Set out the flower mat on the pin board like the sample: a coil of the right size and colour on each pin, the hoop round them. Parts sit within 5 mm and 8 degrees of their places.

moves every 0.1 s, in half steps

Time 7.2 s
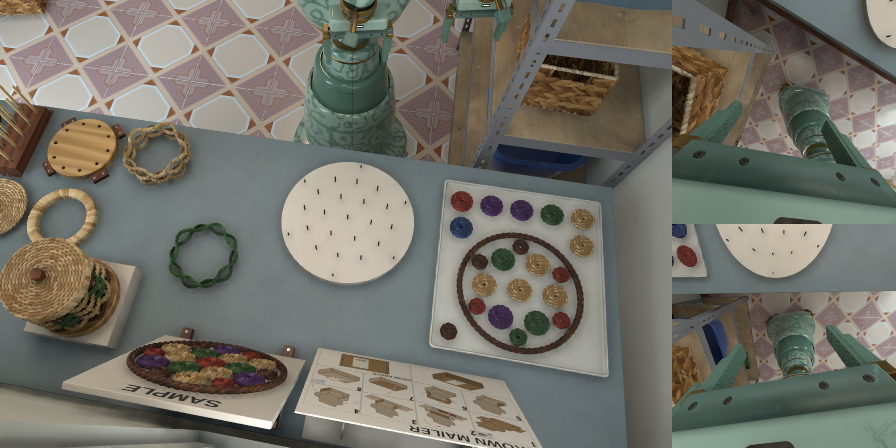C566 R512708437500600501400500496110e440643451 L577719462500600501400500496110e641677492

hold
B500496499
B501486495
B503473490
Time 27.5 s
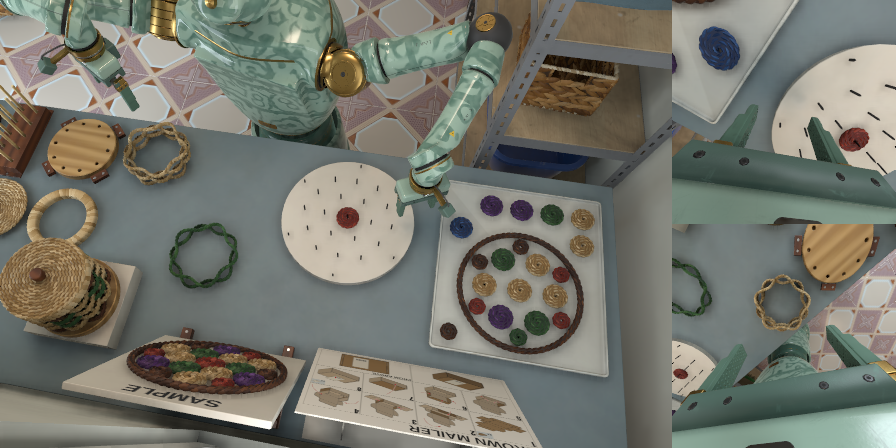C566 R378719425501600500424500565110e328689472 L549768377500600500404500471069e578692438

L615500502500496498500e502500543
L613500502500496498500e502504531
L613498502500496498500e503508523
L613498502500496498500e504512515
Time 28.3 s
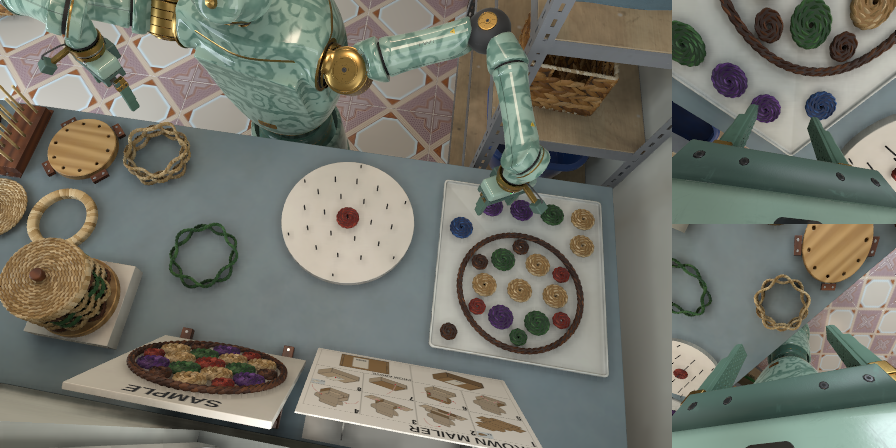C566 R378719425501600500424500565110e328689472 L596768377499600500406499466069e581697446

L613498500500496498500e510524475
L613498500500496498500e509528467
L609502501500496498500e508532459
L609508499e508540447
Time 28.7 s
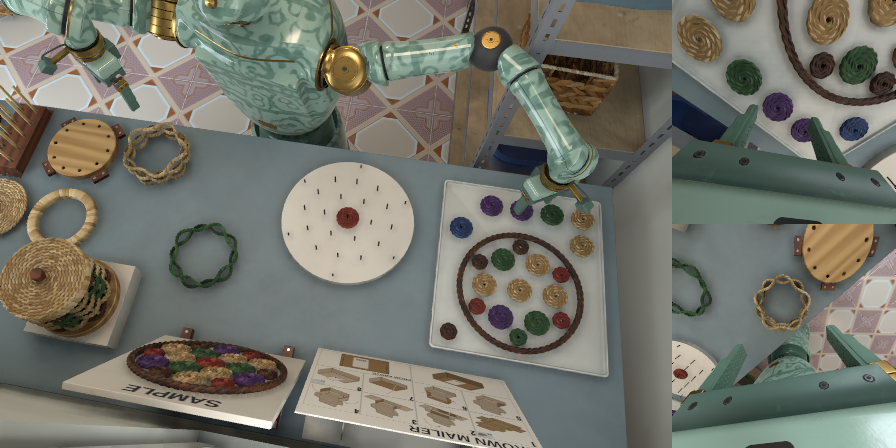C566 R378719425501600500424500565110e328689472 L620768378499600500407499463069e583704440

L601518500501498496500
L579534499501496496500
L557544500
L531540498
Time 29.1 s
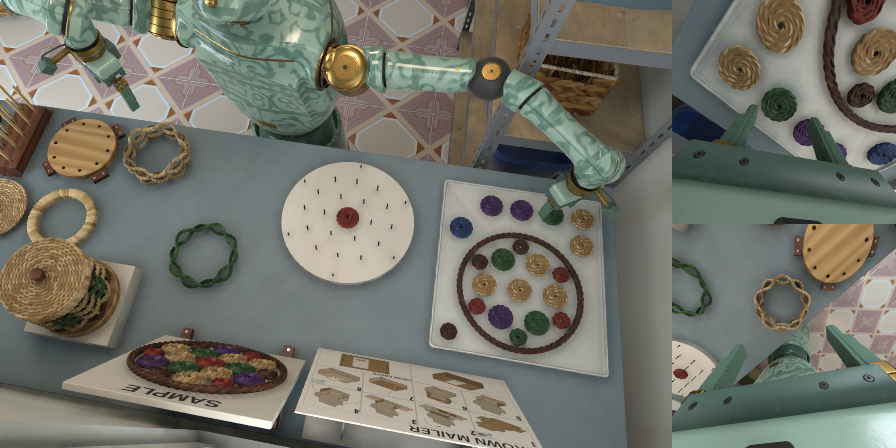C566 R378719425501600500424500565110e328689472 L635775378499600500408499462069e583713428

L512530498
L504514499
hold
hold
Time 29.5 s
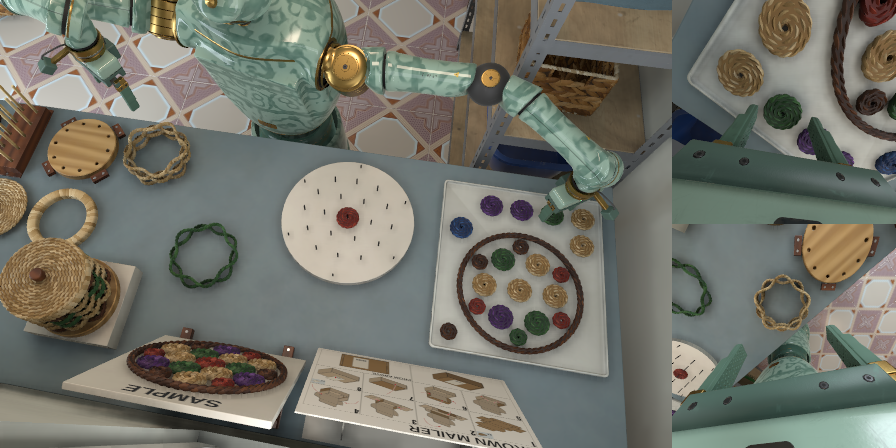C566 R378719425500600500424500565110e328689472 L636778378500600500408500462069e583715426

L500508502
L501516504
L502522502
L500522500
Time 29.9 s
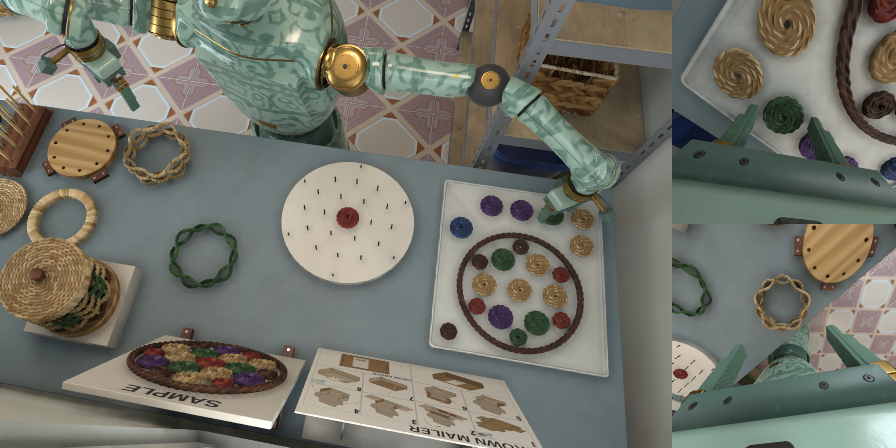C566 R378719425500600500424500565110e328689472 L636782378500600500408500462069e583716426

L500518500
L500510502
hold
hold
hold
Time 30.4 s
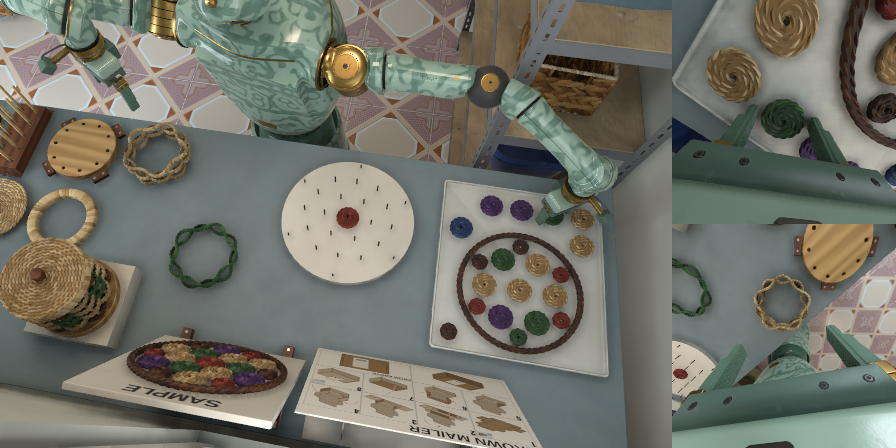C566 R378719425500600500424500565110e328689472 L636784378500600500408500462069e583717425

L500498500500500500480
hold
hold
L500500502
L500490502
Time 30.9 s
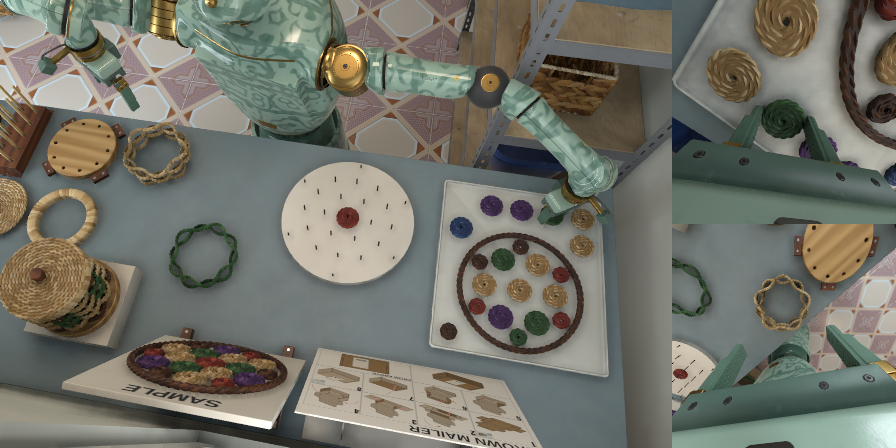C566 R378719425500600500424500565110e328689472 L636784378500600500408500462057e583717425

L500470502500500500492
L490448501500506500500
L472430500500518500500
L448434499500530500500
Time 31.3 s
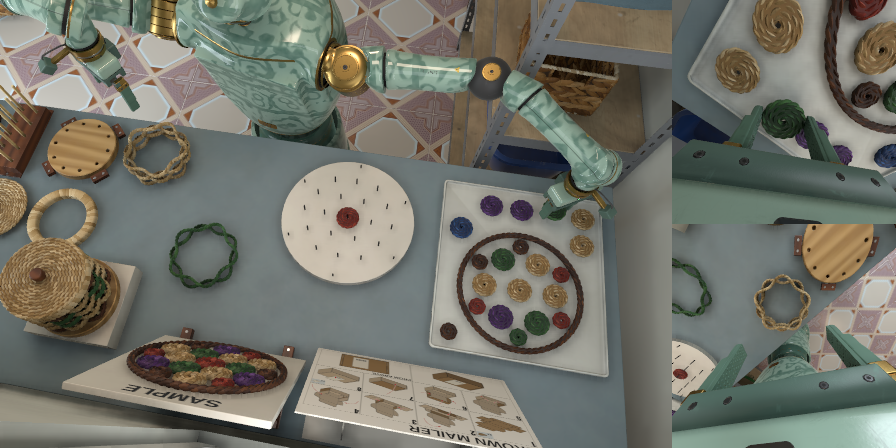C566 R379719425500600500424500565110e328689472 L633774378501600500406501467057e583712430

L419456499500534502500
L402480496500536502500
L398494496500538502500
L402498496500538502500e499490538
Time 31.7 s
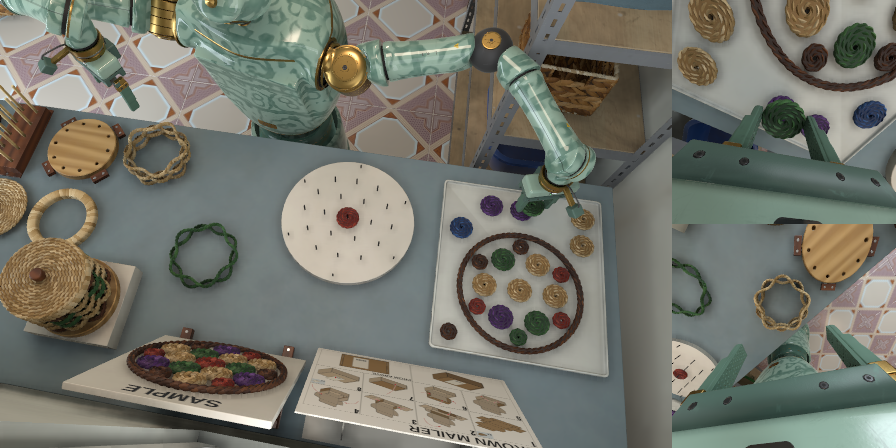C566 R378719425500600500424500565110e328689472 L615768377501600500400501493057e583704441

L404500496500538502500e498494530
L406500495500538502500e499496520
L408500495502538502500e498498512
L408500495500536502500e499500508
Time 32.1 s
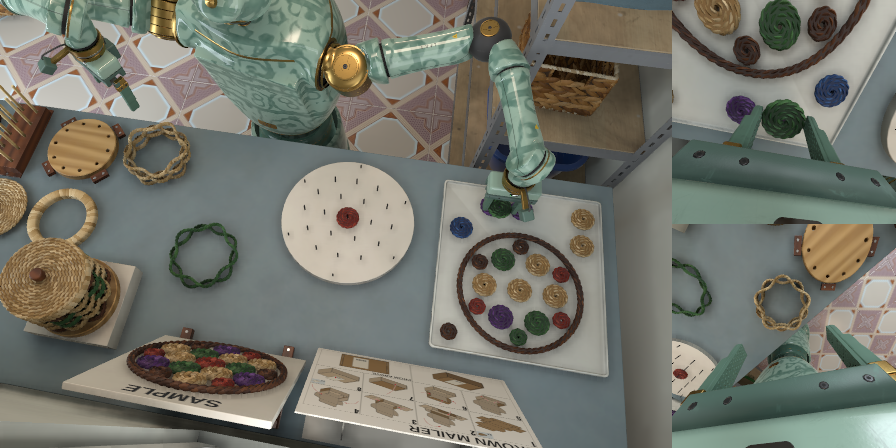C566 R378719425500600500424500565110e328689472 L595768376501600500402501520057e582703446

L409502497500536502500e499502504
L410500495500538502500
L412500496502538502500
L410500495502538502500
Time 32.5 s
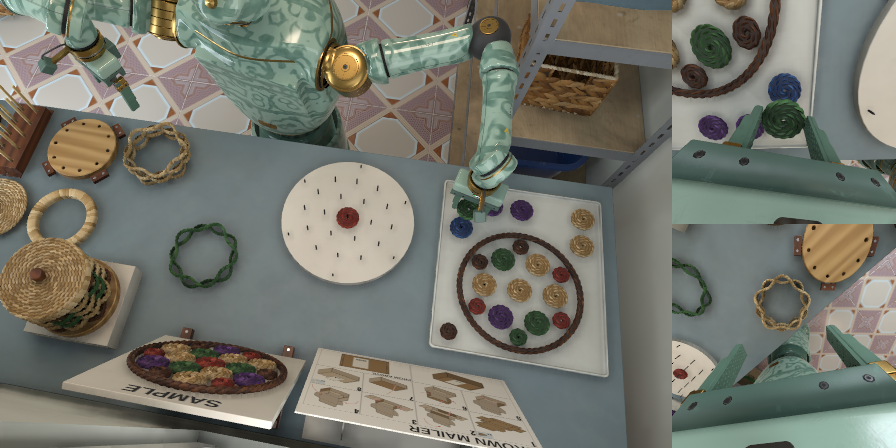C566 R378719425500600500424500565110e328689472 L576768375501600500411501546057e582703446

L409500497500536502500e503510480
L409500497500536502500e504512474
L408500495500538502500e503512466
L406500495500536502500e502514458
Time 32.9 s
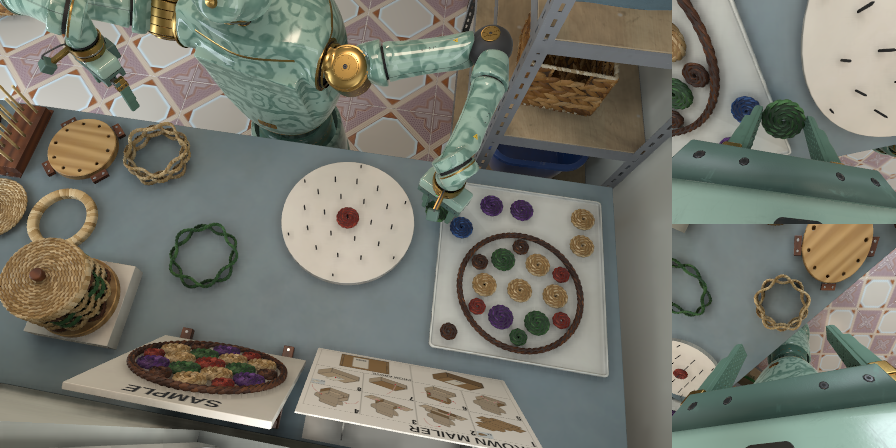C566 R379719425500600500424500565110e328689472 L557769374501600500427500568057e583705440

L402498496500536500500e501520450
L400498496500536500500
L398502496500536502500
L402504496500534502500
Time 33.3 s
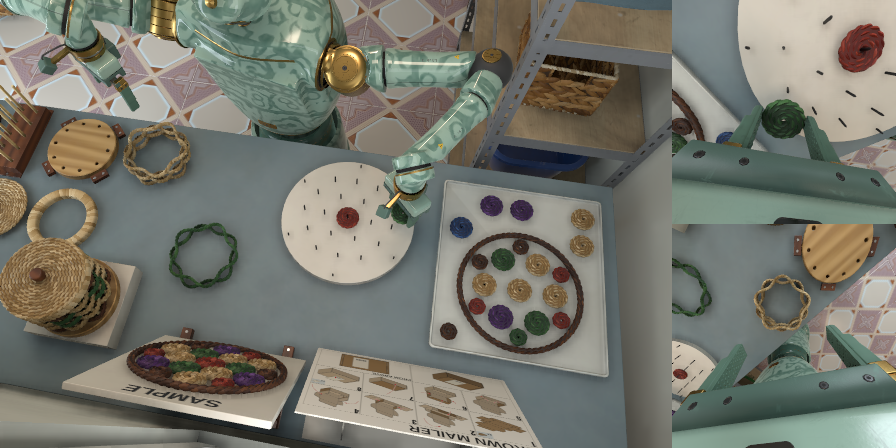C566 R378719425500600500424500565110e328689472 L535769373501600500448501585057e582709428

L413508498500528502500
L434514497500520500500
L460518498500510500500
L480516499
